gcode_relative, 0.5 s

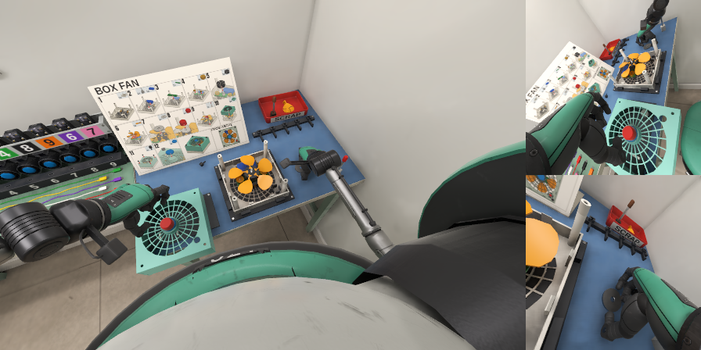R 425 -263 799, 1 0 -100, 97 -23 1, 29, tips 16 16 107, 16 77 107, 6 44 74, -10 40 66, -22 39 59. L 297 186 963, 0 -2 -100, -79 62 -1, 29, tips 16 -16 107, 16 -78 108, 6 -43 74, -10 -40 66, -21 -39 60. Base. Head -15 59. Camera 72 -18 1435, 49 -13 -86, -26 -97 0

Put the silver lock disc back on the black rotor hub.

T1 G91 G1 X0.0 Y0.1 Z-3.7 A0.0 B0.0 C0.0 S23.7
T1 M100 (thumb) -0.3 5.3 0.3
T1 M100 (index) 0.0 -4.9 0.2
T2 G91 G1 X0.0 Y0.0 Z0.0 A0.0 B0.0 C0.0 S29.6
